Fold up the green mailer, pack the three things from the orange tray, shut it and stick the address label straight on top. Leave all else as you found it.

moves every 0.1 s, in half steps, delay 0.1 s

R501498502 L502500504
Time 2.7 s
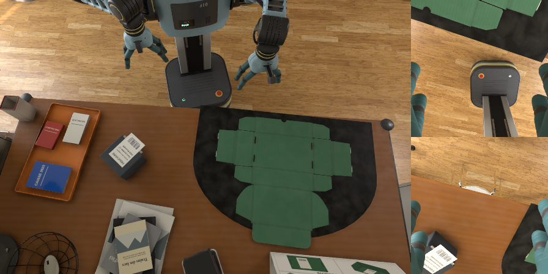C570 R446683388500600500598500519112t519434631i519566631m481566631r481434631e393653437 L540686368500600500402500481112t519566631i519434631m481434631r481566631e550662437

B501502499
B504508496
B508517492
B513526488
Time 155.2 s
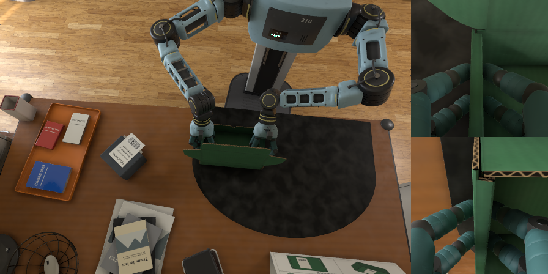C570 R492736327498595468600500492004t519491630i519511630m481510631r481490631e461687414 L548737315491566425401500511004t518507630i519487629m481488629r481509627e624673351

hold
L503498501500500500500
hold
Lt501486493i499516493m499515492r499495497
hold
Rt500512494m500479489r500520490 Lt500487494i499515493m499514493r499495497
Rt500506498i500490496m500490496r500510496 Lt500494497i500507497m500507497r500497499
Rt500499500i500501500m500501500r500499500 L501500502497498504500t499500500i500499500m500499500r500500501
Rt500498500i500502500m500502500r500498500 Lt500502500i500498500m500498500r500502500
Rt500496500i500504500m500504500r500496500 Lt500504500i500496500m500496500r500504500
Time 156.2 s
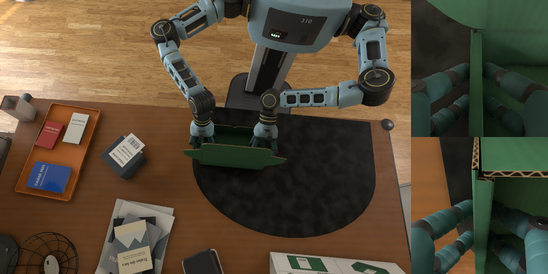C570 R492736327498595468600500492005t519490630i519511630m481510631r481489631e461687414 L548737315492566425401501512005t519508630i519486629m481487629r481509627e624672351

Rt500488500i500512500m500512500r500488500 Lt500517500i500488501m500488501r500514502
R501498502t500475500i500526500m500524500r500475499 Lt500520500i500485501m500484501r500515503
Rt500468500i500533500m500532500r500468499 Lt500514500i500490501m500490501r500512503
Rt500464500i500538500m500537499r500463499 Lt500505501i500496501m500496501r500507502
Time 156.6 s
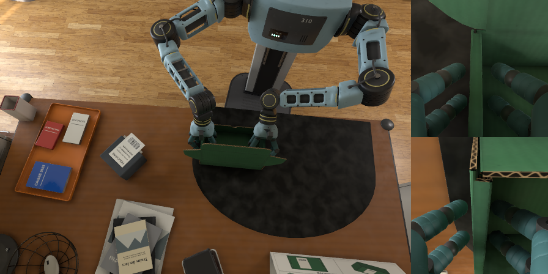C570 R492736327498595468600500492031t519476631i519524631m481522631r481477631e461687414 L548737315491565425401499511030t519523630i519476630m481476630r481520629e624673351

Rt500475500i500527500m500529499r500472500 Lr500504501
Rt500485500 Lr500503501
hold
Rt500498500m500503500
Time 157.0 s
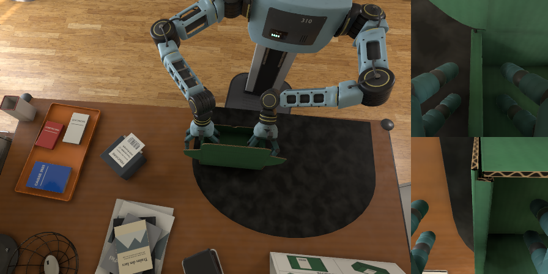C570 R492736327498595468600500492099t519442631i519558632m481556631r481443631e461687414 L548737315491565425401499511040t519528631i519472631m481472631r481526631e624673351

hold
hold
R503496501 L501498502
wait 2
R501496502 L503496501
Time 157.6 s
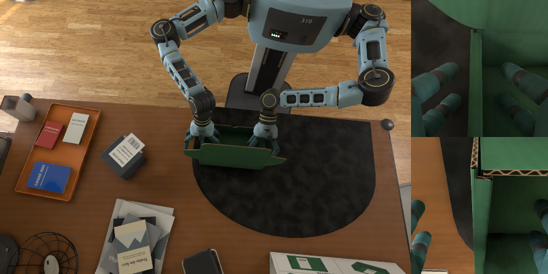C570 R492735327498595468600500492106t519439631i519561631m481561631r481439631e461687414 L548737315491565425401499511040t519528631i519472631m481472631r481528631e624673351

R501468502 L503476501
R501426502 L503442501
R496392509500498500500 L504412503
R484380522501494502500 L505398502
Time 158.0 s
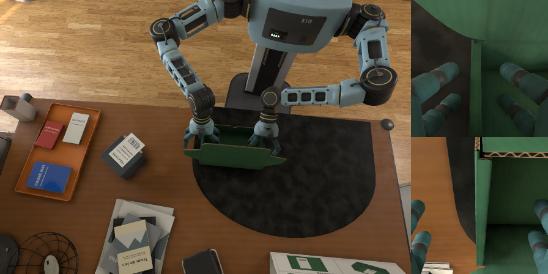C570 R492729327498595468600500492106t519439631i519561631m481561631r481439631e461686414 L548731315491565425401499511040t519528631i519472631m481472631r481528631e625671351

R455404548506488504500 L522404504505500509500
R420440576509478504500 L549418509511500521500
R396472600513472507500 L579438514518502536500
R384488612513468507500 L598456517523504545500
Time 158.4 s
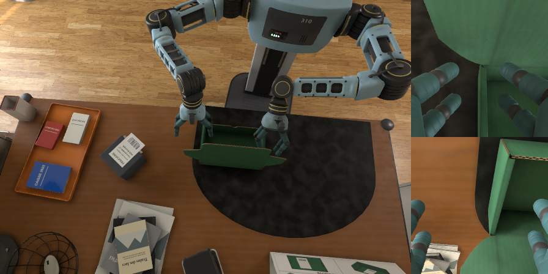C570 R483714336499596471600501501106t519439631i519561631m481561631r481439631e458680419 L553716316486567427401492511040t519528631i519472631m481472631r481528631e632664352

R382492616513468509500 L607468520524504548500
R382494616515468508500 L611474520525504550500
R378494613515468508500 L611476520525504550500
R375496612514468506500 L611478520526504552500e663540601
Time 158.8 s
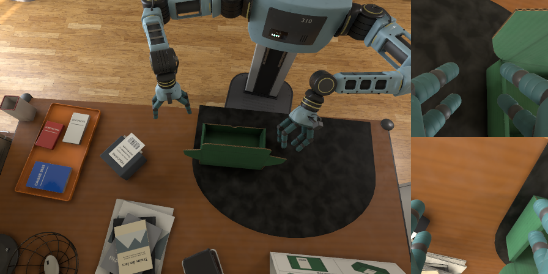C570 R463712355499597478598505520106t519439631i519561631m481561631r481439631e452679438 L570710319465570437408463510039t519528631i519472631m481472631r481528631e662666357

R372498610514466506500 L611478520526504552500e648540620
R368504607514466506500 L610478518526504552500e630540633
R365508602514464506500 L608478519525504550500
R363512596516464505500 L608478519526504552500
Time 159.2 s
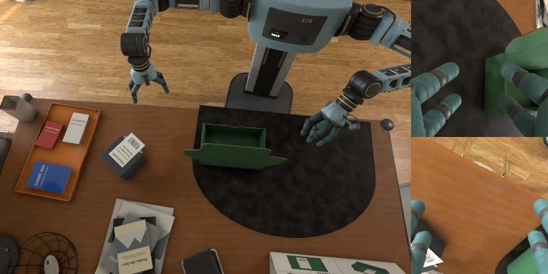C570 R441712374500599485592506539106t519439631i519561631m481561631r481439631e452678454 L588706323443564449423436505039t519528631i519472631m481472631r481528631e688673376

R361514593516464505500 L608478519526504552500
R360516591515464503500 L610478518526504552500
R358516592513464504500 L611478516526504552500
R359516594514464506500 L609478516525504550500e518534601
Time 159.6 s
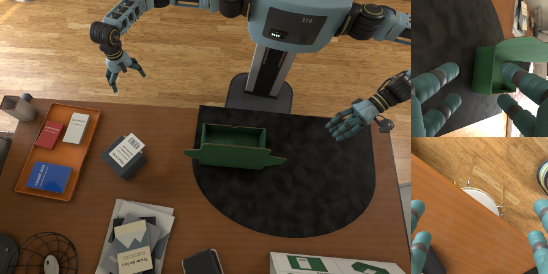C570 R417714389502600493581503559106t519439631i519561631m481561631r481439631e453677458 L606702327424552460445416495039t519528631i519472631m481472631r481528631e701679400

R390512576512472505500 L588482514521504541500e509528572
R436508546509482504500 L552488510
L522496504505502511500
hold
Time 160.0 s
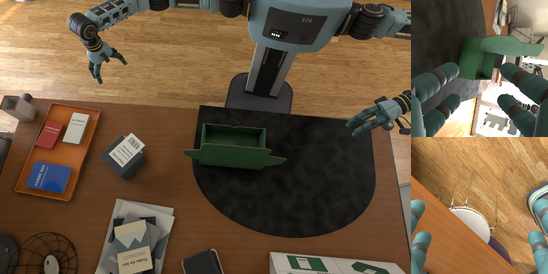C570 R400716401501600499571500571106t519439631i519561631m481561631r481439631e452678454 L619699329414538466464408487039t519528631i519472631m481472631r481528631e704684414

hold
L501500502
hold
B500499501
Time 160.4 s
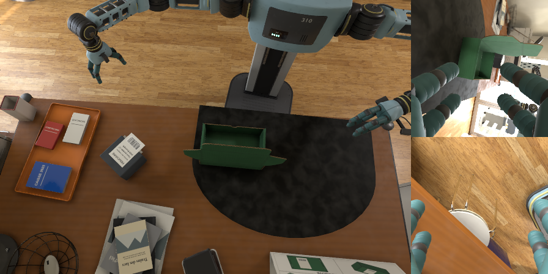C570 R400716401500600500570500571106t519439631i519561631m481561631r481439631e452678454 L619699329414538466465407486039t519528631i519472631m481472631r481528631e704684414

B500495504
B500487511
B501477519
B501467527
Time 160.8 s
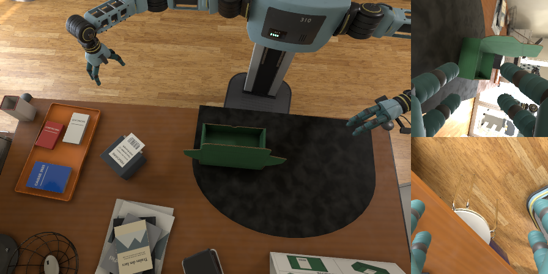C570 R398716398500600500569500572106t519439631i519561631m481561631r481439631e450678453 L619699330414538465465407485039t519528631i519472631m481472631r481528631e702684416

L493498504500500500500 B502459534
L495498503 B502452541
B503446546
B503441550
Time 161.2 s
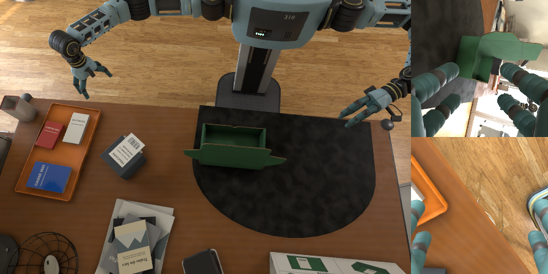C570 R387716382500600500561500579106t519439631i519561631m481561631r481439631e434678443 L613699338419538456467407482039t519528631i519472631m481472631r481528631e689684430

B503437553
B504434556
B504432558
B504432558
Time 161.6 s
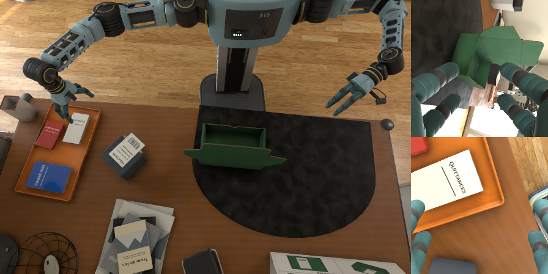C570 R373716357500600500548500588106t519439631i519561631m481561631r481439631e412678425 L604699348426538444470407477039t519528631i519472631m481472631r481528631e665684451

B504433557
B504435555
B504439551
B503444547
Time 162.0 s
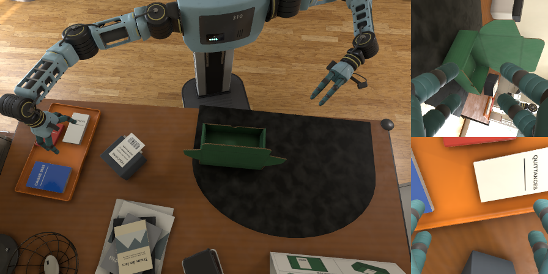C570 R364717328500600500533500594106t519439631i519561631m481561631r481439631e390678401 L592699357437538432474407472039t519528631i519472631m481472631r481528631e636684469

B502451542
B502458536
B501466529
B501474522
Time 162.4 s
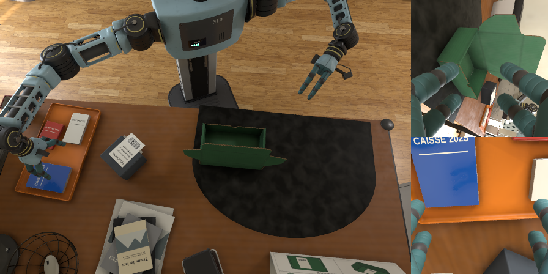C570 R360717306500600500522500598106t519439631i519561631m481561631r481439631e377678381 L584699363445538426478407470039t519528631i519472631m481472631r481528631e612684479

B500483514
B500492506
hold
hold
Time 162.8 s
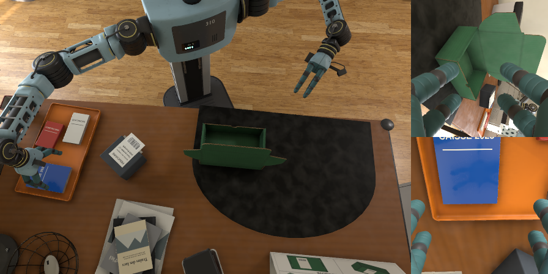C570 R359717300500600500518500598106t519439631i519561631m481561631r481439631e373678374 L581699364448538424479407469039t519528631i519472631m481472631r481528631e603684482

hold
hold
hold
hold
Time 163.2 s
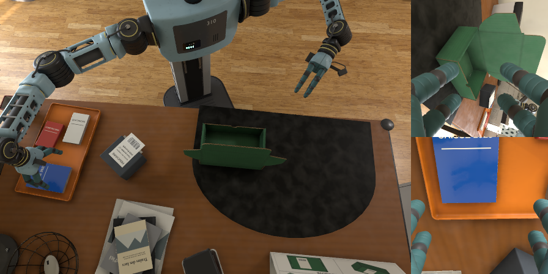C570 R359716300500600500518500598106t519439631i519561631m481561631r481439631e373678374 L581699364448538424479407469039t519528631i519472631m481472631r481528631e603684482

hold
R496526496
R490554489
R487576484
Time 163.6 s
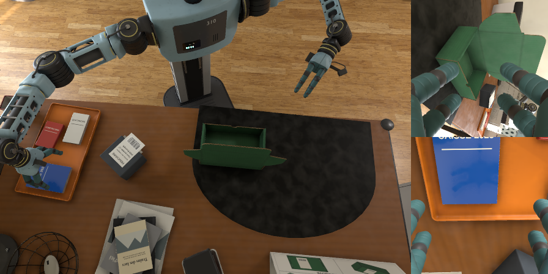C570 R359719300500600500518500598106t519439631i519561631m481561631r481439631e373678374 L581699364448538424479407469039t519528631i519472631m481472631r481528631e603684482

R487580484
R490582489
R495580494
R497568499
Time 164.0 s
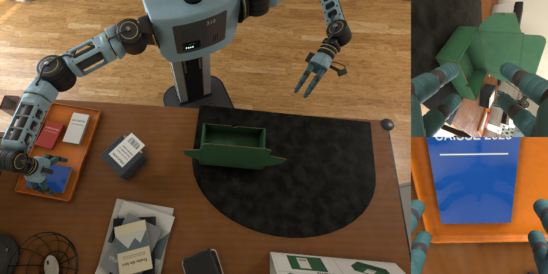C570 R357731297500600501518499598106t519439631i519561631m481561631r481439631e374680371 L581699364448538424479407469039t519528631i519472631m481472631r481528631e603684482

R498550501
R499528503
R501512502
hold
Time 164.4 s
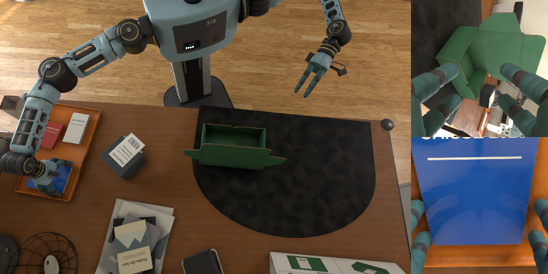C570 R356741297500600500518500598106t519439631i519561631m481561631r481439631e374682371 L581699364448538424479407469039t519528631i519472631m481472631r481528631e603684482

hold
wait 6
Rt500504500i500495500m500495500r500505500
R501496502
Rt500504500m500495500
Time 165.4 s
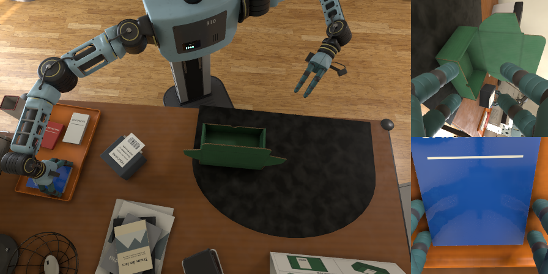C570 R357742297500600500518500598102t519441631i519559631m481559631r481441631e374682371 L581699364448538424479407469039t519528631i519472631m481472631r481528631e603684482

Rt500504500i500496500m500495500r500504500
Rt500501501m500497501r500503501
Rt500507501i500488502m500488502r500512502
Rt500513502i500480502m500480502r500520502
Rt500515502i500478502m500477502r500523502
Ri500478502
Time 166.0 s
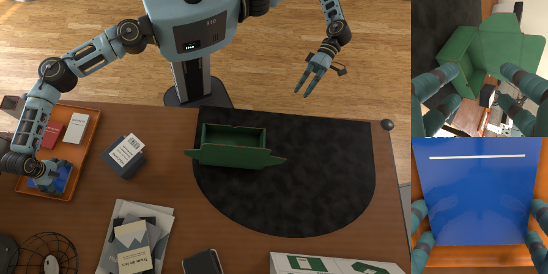C570 R357741296500600500518500598095t519444632i519555631m481555631r481445632e374682371 L581699364448538424479407469039t519528631i519472631m481472631r481528631e603684482

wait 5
R499490503
R499478503
R499452503
R502422504
R510396502
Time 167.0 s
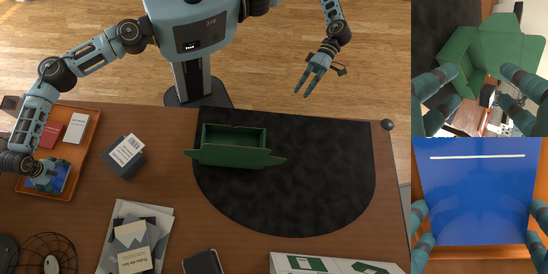C570 R356737296500600500518500598095t519444632i519555632m481555631r481445632e374681371 L581699364448538424479407469039t519528631i519472631m481472631r481528631e603684482

R527382500
R555392497500498500500
R587414494
R612438490
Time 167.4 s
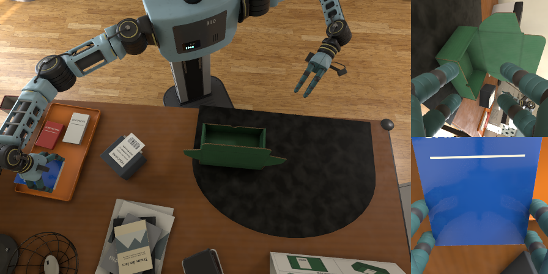C570 R362719296500600500518500598095t519444632i519555632m481555631r481445632e375679370 L581699364448538424479407469039t519528631i519472631m481472631r481528631e603684482

R625454490
R631464494
R634470499500498500500
R632478514
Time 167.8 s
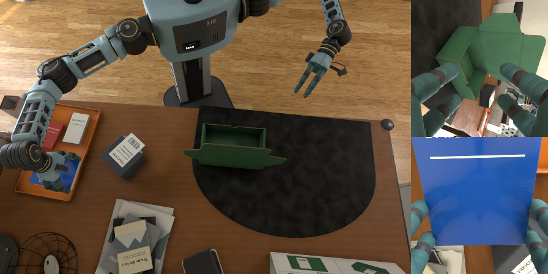C570 R383711294500600500518500598094t519444632i519555632m481555631r481445632e376678368 L581699364448538424479407469039t519528631i519472631m481472631r481528631e603684482

R632486530
R627494548502498499500
R621502562501496497500
R618510573
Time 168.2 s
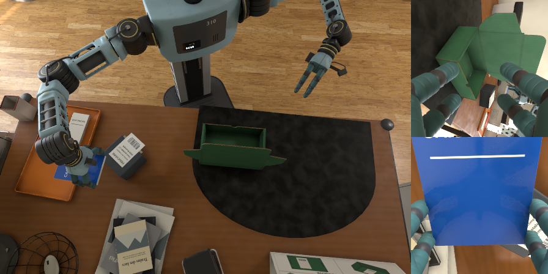C570 R402708298499600499517501599094t519444632i519555632m481555631r481445632e378679366 L581699364448538424479407469039t519528631i519472631m481472631r481528631e603684482

R613514577501496497500e494498505
R612514580e501498497
R612514580504496498500e507500487
R613514582e514504479
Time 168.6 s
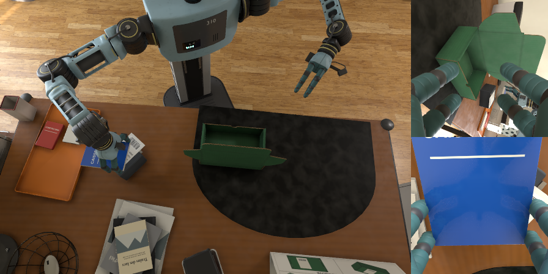C570 R422710310499600498515502599094t519444632i519555632m481555631r481445632e377679367 L581699364448538424479407469039t519528631i519472631m481472631r481528631e603683482

R612514580e520506469
R612514580502498499500e528504461
R612514580502496499500e538508456
R615514576
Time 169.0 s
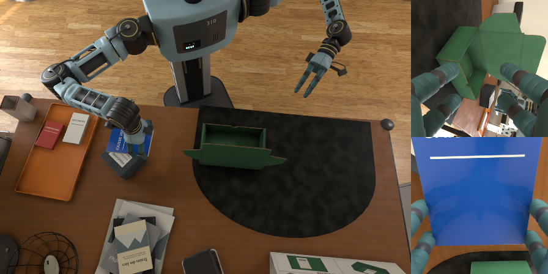C570 R443713325499600499514501599094t519444632i519555632m481555631r481445632e380679363 L581699364448538424479407469039t519528631i519472631m481472631r481528631e603684482

R619514567
R625514551
R630512531501498497500e600510427
R633510511e613492431
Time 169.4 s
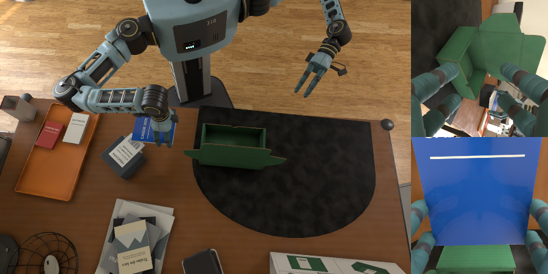C570 R464715335499600499512501599094t519444632i519555632m481555631r481445632e390681353 L581699364448538424479407469039t519528631i519472631m481472631r481528631e603684482

R634510495501498497500e618486440
R633508484502498499500e620486450
R632510478
R631508476
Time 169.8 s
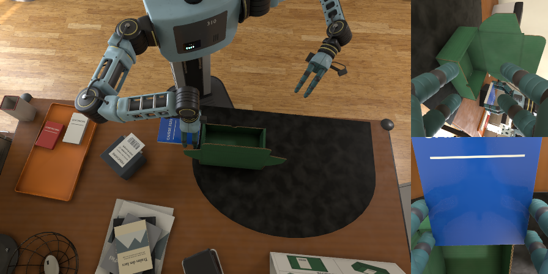C570 R484717334499600500511500599094t519444632i519555632m481555631r481445632e410680342 L581699364448538424479407469039t519528631i519472631m481472631r481528631e603684482

R633508475
R633508475
R633510475
R631510476498498496500
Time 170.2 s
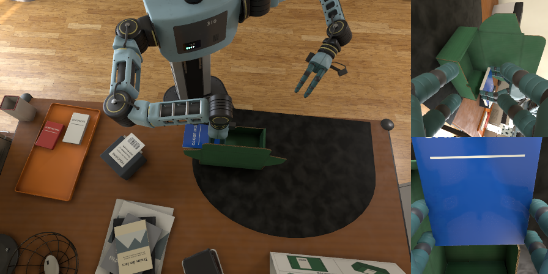C570 R509718328499600501511499599094t519444632i519555632m481555631r481445632e433679338 L581699364448538424479407469039t519528631i519472631m481472631r481528631e603684482

R631508476
R607506482
R564504490
R525502496
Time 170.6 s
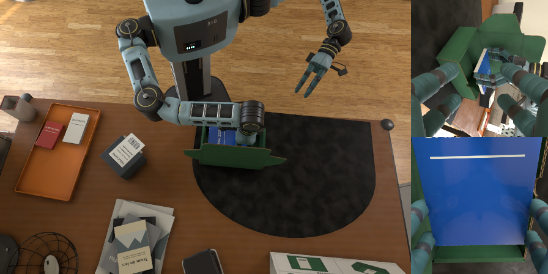C570 R530720324499600501510499599094t519444632i519555632m481555631r481445632e455677342 L582699364448538424479407469039t519528631i519472631m481472631r481528631e603684482

hold
hold
hold
hold
